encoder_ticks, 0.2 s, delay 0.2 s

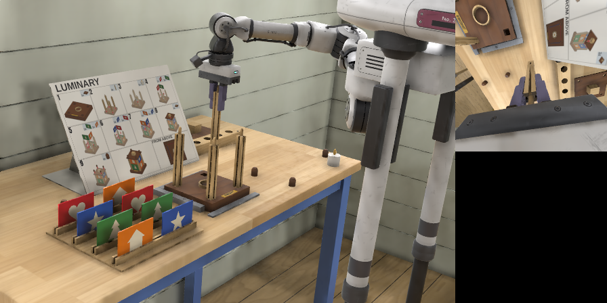R joints 51 105 -81 108 -74 94 -38, 702 44 1031, 1 0 -100, 99 12 1, 18. Torso joints 644. Base. Camera -516 1288 1509, 64 -69 -33, -71 -70 7
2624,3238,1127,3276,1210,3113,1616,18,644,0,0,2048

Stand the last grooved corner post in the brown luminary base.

2544,3253,1124,3368,1229,3076,1784,0,644,0,0,2048
